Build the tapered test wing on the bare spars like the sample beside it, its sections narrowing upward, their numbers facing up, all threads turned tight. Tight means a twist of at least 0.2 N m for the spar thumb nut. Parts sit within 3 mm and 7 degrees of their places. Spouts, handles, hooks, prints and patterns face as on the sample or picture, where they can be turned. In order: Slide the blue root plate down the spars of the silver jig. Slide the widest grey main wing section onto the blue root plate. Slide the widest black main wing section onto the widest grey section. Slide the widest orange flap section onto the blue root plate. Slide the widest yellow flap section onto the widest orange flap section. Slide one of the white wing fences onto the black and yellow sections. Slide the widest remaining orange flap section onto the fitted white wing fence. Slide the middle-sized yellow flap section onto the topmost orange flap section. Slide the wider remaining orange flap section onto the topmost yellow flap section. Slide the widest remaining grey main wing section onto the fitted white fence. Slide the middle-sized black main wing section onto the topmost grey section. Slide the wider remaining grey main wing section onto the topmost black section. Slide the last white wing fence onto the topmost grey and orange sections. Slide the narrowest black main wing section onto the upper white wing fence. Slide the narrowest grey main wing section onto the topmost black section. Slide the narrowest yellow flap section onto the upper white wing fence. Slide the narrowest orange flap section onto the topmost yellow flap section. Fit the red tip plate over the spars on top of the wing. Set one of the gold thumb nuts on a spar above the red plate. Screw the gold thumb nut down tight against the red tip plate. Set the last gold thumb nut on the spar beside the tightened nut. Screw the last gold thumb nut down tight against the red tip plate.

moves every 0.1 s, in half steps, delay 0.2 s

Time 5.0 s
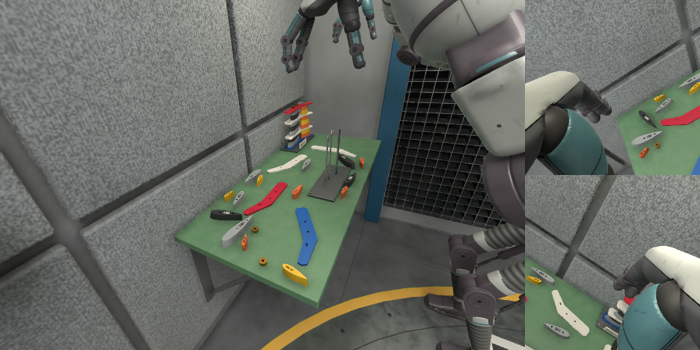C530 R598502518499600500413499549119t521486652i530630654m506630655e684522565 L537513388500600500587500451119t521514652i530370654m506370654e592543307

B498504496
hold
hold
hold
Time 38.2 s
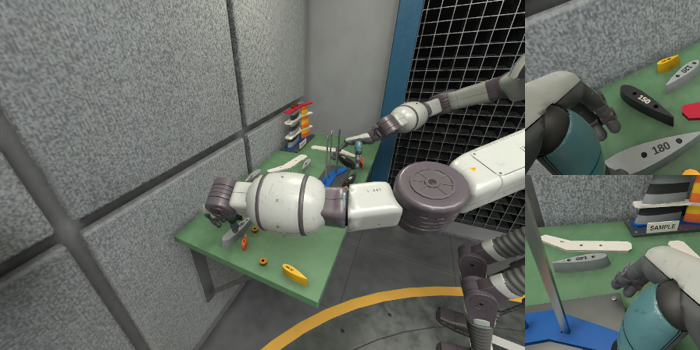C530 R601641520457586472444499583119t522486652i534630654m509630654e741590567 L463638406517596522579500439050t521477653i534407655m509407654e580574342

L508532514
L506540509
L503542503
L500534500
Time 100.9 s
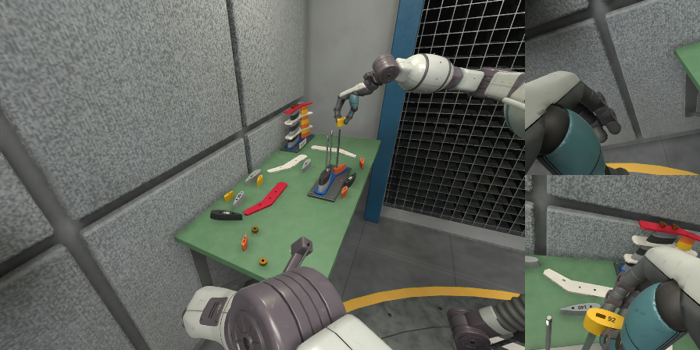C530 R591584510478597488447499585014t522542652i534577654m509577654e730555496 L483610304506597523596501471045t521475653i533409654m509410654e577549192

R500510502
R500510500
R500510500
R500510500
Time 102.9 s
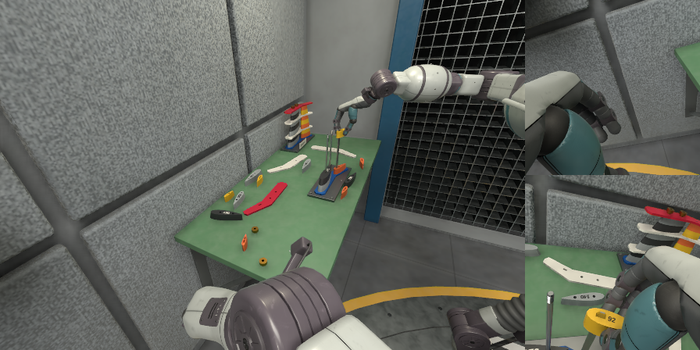C530 R591600510479597488447499585014t522542652i534577654m509577654e732556495 L483610304506597523596501471045t521475653i533409654m509410654e577549192

R500580500
R500584500
R498580500
R500578500e484476510
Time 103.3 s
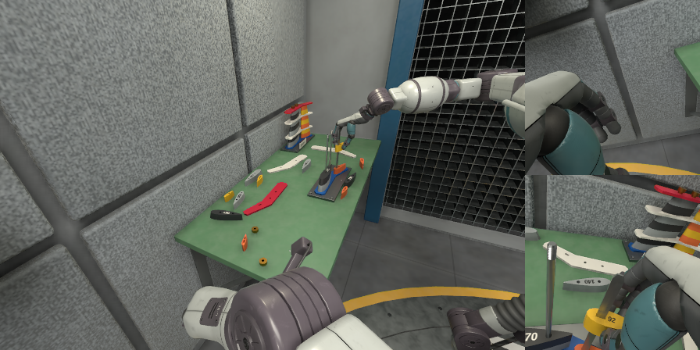C530 R591617510479597488447499585014t522542652i534577654m509577654e732556495 L484610304506597523596501471045t521475653i533409654m509410654e577549192

R500568500e480474511
R500556500e482480511
R498538500
R500528500
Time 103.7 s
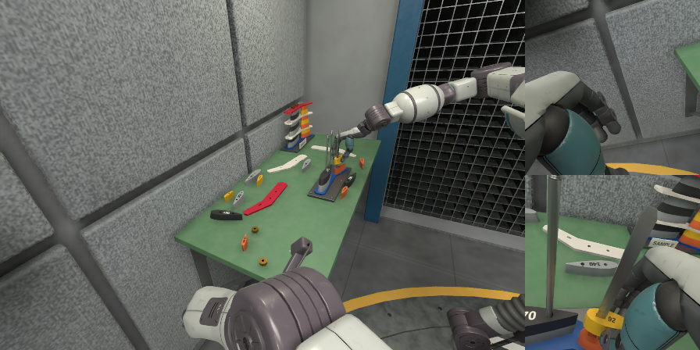C530 R591633510478597487447499585014t521542652i534576654m509577654e729552497 L483610304506597523596502471045t521475653i533409654m509410654e577549192

R498512500
R500510500e493490504
Re495490503
hold
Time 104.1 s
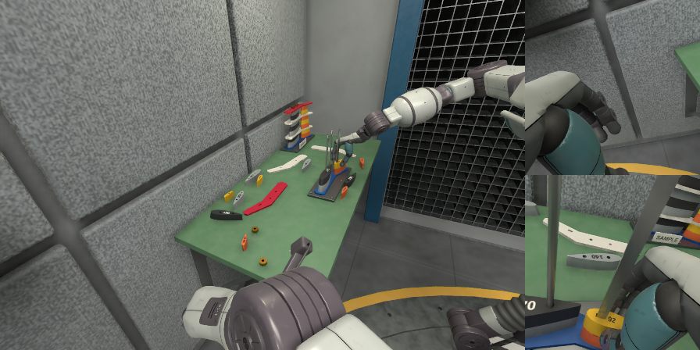C530 R591638510478597488447499585014t521542652i534576654m509577654e727550498 L483610304506597523596501471045t521475653i533409654m509410654e577549192

hold
Ri496480493
Rt504524491i497485495m499490496
Rt501508498i499495499m500496499
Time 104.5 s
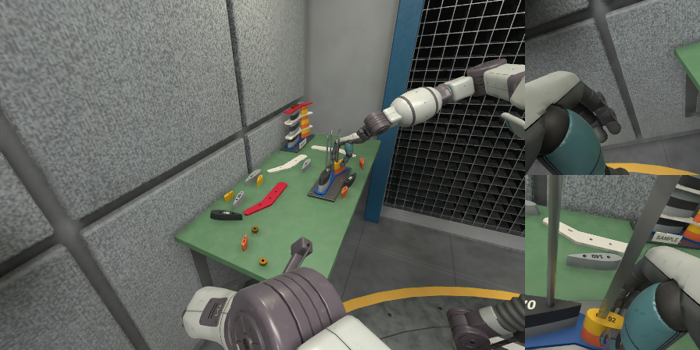C530 R591638510478597488447499585014t521542652i534576654m509577654e726549498 L483610304506597523596501471045t521475653i533409654m509410654e577549192

Rt500499500i501500500m500501500
Ri501501500
R500502500500500500500m500501500
R500502500t500500499i500501500m500501500
Rt500498500i500503500m500503500
Rt500493500i499506499m500507500
Rt500491501i499506500
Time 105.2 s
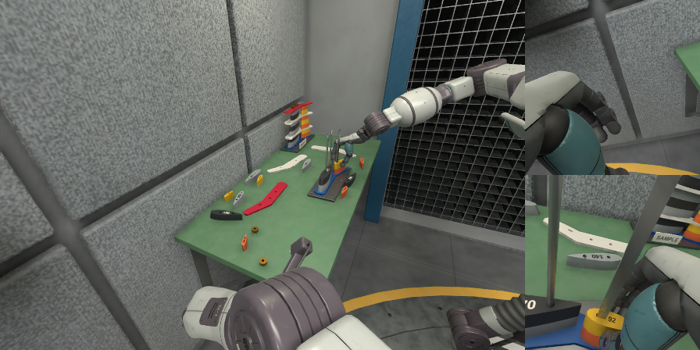C530 R591638510478597488447499585019t521540652i535579655m509579654e726549498 L483610304506597523596501471045t521475653i533409654m509410654e577549192

Rt500494501i499503500m500503500
hold
hold
R503492503
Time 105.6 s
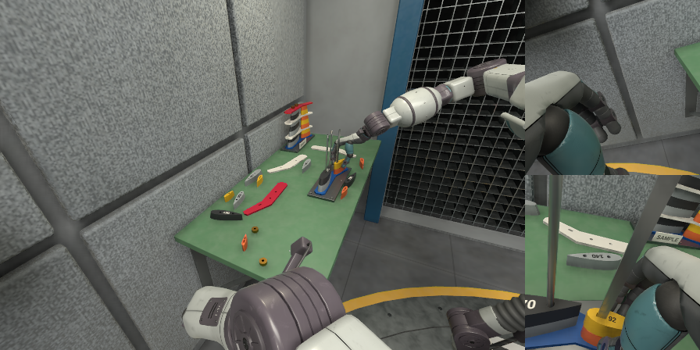C530 R591639510478597488447499585032t521532653i534584654m509585654e726549498 L483610304506597523596501471045t521475653i533409654m509410654e577549192

R508480506
R515462511
R520448515
R520452513
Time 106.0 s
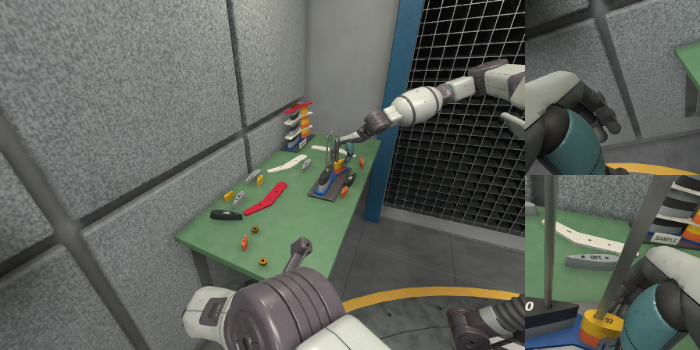C530 R592637511478597488447499585032t521532653i533584654m509585654e728549498 L483610304506597523596501471045t521475653i533409654m509410654e577549192

R515466509
R508480506
R503490503
hold
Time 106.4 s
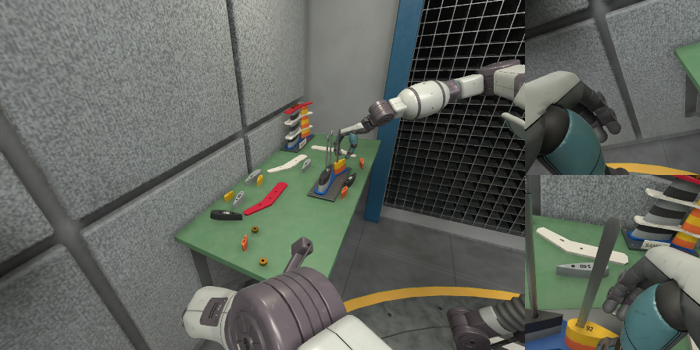C530 R596627513478597488447498585032t521532653i533584654m509585654e734550495 L484610304506597523596502471045t521475653i533409654m509410654e577549192

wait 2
Rt500499501i500503501m500499500
Rt500489502i498514503m499490495
Rt500473502i496529502m498477475
Rt501465500i492536499m499470451
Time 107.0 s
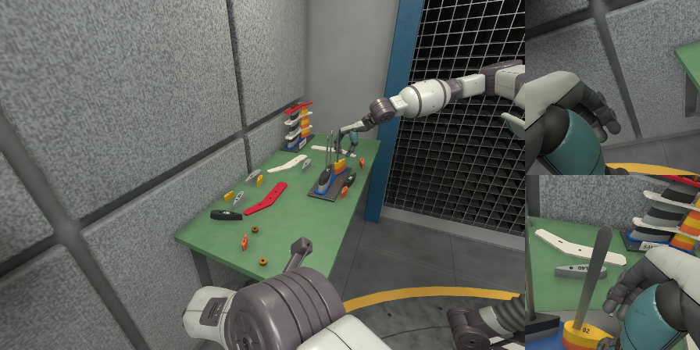C530 R596626514478597488447499585033t521531653i533584655m509585654e735550494 L483610304506597523596501471045t521475653i533409654m509410654e577549192

Rt501466497i494532496m500481449
Rt501478496i493518495m501495469
Ri495507497m501499488
Rm501500494
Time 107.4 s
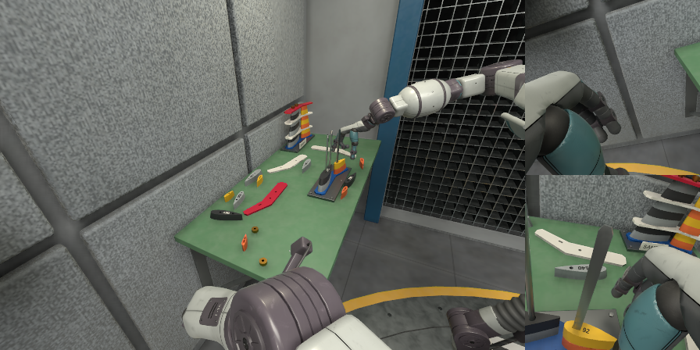C530 R596626514478597488447499585070t521498654i527622655m507554608e735550494 L483610304506597523596501471045t521475653i533409654m509410654e577549192

Rt500498500
Rm500500497
hold
Lt500502501i500496501m500503499
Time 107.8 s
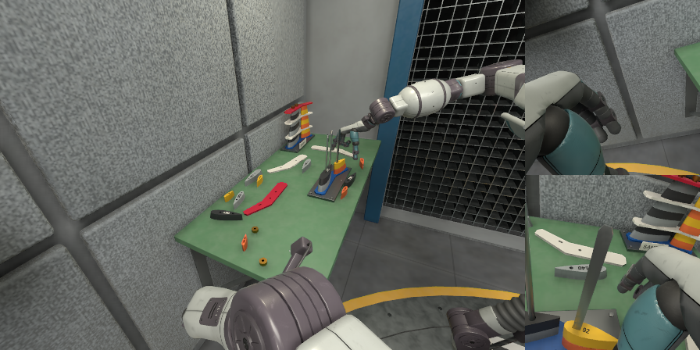C530 R596626514478597488447499585085t522487652i522629652m509554594e735550494 L483610304506597523596501471045t521475653i533409654m509410654e577549192

Lt500513502i497484503m499518488
Lt500526502i493473502m498530469
Lt501529500i493469498m500532451
Lt501527497i494478496m499518454
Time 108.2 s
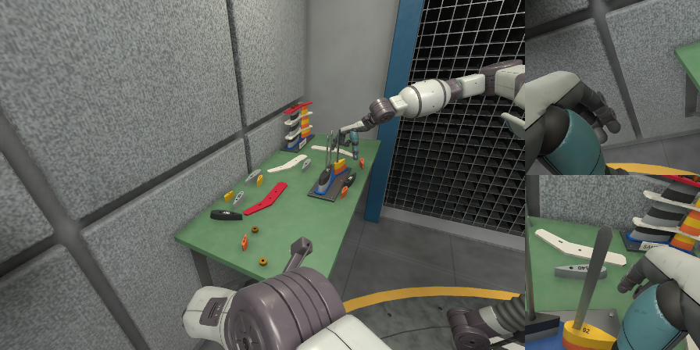C530 R596626514478597488447499585085t522486652i522629652m508554593e735550494 L483610304506597523596501471049t521478654i533404656m508415651e577549192

Li495486496
Lt500508498i495494498m502502490
Lm501500495
hold
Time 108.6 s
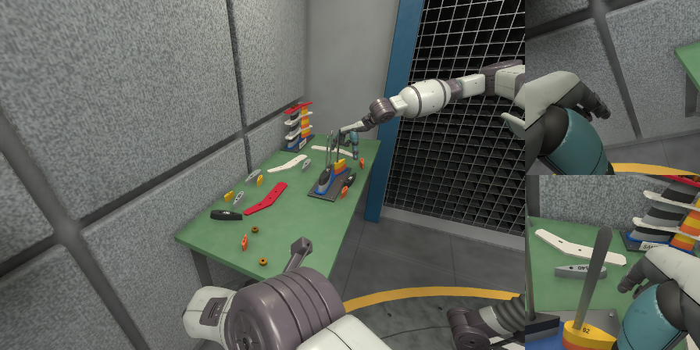C530 R596626514478597488447499585085t522486652i522629652m508554593e735550494 L483610304506597523596501471082t522511653i525373654m508446598e577549192

hold
Li500499500
R500498508500502500500t500508501i500489502 L504500507t500492502i500510502
R499494521502506500500t500511501i500486502 L509498520t500489501i500513502
